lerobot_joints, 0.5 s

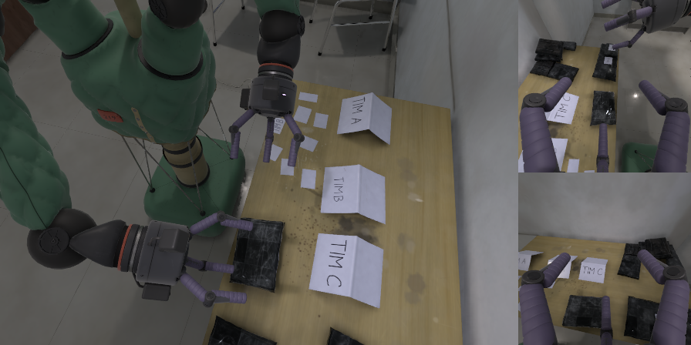R joints -37 69 14 47 69 49 41, 515 467 370, -16 93 -33, 81 32 49, 102. L joints 68 -24 29 134 100 46 53, 333 452 361, 86 8 -50, 33 -85 42, 102. Torso joints 256. Camera 587 511 825, -45 -12 -89, -25 97 0
{"right_j1.pos": -37.2, "right_j2.pos": 68.5, "right_j3.pos": 14.4, "right_j4.pos": 46.7, "right_j5.pos": 68.5, "right_j6.pos": 49.0, "right_j7.pos": 40.7, "right_grip.pos": 100, "left_j1.pos": 67.8, "left_j2.pos": -23.5, "left_j3.pos": 28.6, "left_j4.pos": 133.5, "left_j5.pos": 100.4, "left_j6.pos": 45.8, "left_j7.pos": 53.0, "left_grip.pos": 100, "t1.pos": 256.0}

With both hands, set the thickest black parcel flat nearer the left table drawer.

{"right_j1.pos": -38.5, "right_j2.pos": 76.0, "right_j3.pos": 9.0, "right_j4.pos": 38.9, "right_j5.pos": 63.8, "right_j6.pos": 51.4, "right_j7.pos": 45.2, "right_grip.pos": 100, "left_j1.pos": 66.2, "left_j2.pos": -23.4, "left_j3.pos": 28.1, "left_j4.pos": 133.3, "left_j5.pos": 100.9, "left_j6.pos": 44.5, "left_j7.pos": 54.5, "left_grip.pos": 100, "t1.pos": 256.0}
